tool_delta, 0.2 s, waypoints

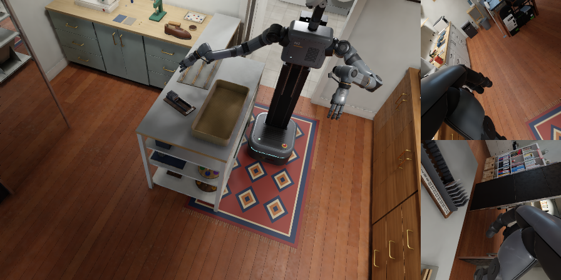R -119 1412 1731, -50 81 32, -65 -11 -75, 35, tips 17 11 124, 27 81 125, 6 44 75, -13 40 67. L 765 1202 1168, 0 100 0, 29 0 96, 96, tips 17 13 122, 29 -106 123, 6 -107 125, -18 -107 121. Base. Camera 1583, 4 79 61, 100 -6 0

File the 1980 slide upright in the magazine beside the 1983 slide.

R478452510498501497501t500500500i500500500m500500499r500500499 L500499500500500500500 B500500500
